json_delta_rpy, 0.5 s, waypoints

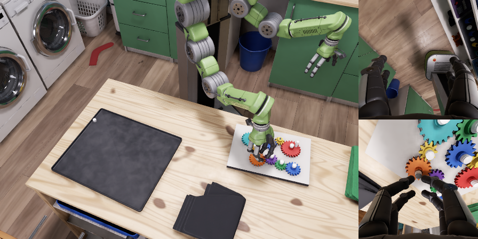R 622 -216 80, 26 -1 -97, 3 100 0, 12, tips 19 -14 147, 18 14 147, -18 14 147, -18 -14 147. L 397 350 97, 0 0 -100, 0 -100 0, 126, tips 18 74 147, 18 -74 147, -18 -74 147, -18 74 147. Base. Camera 1037 -808 1148, -55 30 -78, 52 85 -4

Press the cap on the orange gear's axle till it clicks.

{"right": {"position": {"x": -0.3, "y": 0.2, "z": -13.9}, "rotation": {"roll": 0.0, "pitch": -0.1, "yaw": -0.4}, "grip": 0.00, "thumb": {"thumb_x": 0.1, "thumb_y": 7.3, "thumb_z": -0.5}, "index": {"index_x": 0.0, "index_y": -4.5, "index_z": 0.0}, "middle": {"middle_x": 0.0, "middle_y": -9.2, "middle_z": 0.1}, "ring": {"ring_x": 0.0, "ring_y": 9.1, "ring_z": 0.0}}, "left": {"position": {"x": 0.1, "y": 0.0, "z": -0.1}}, "base": {"forward": -0.3, "left": 0.0, "turn_left": 0.0}}
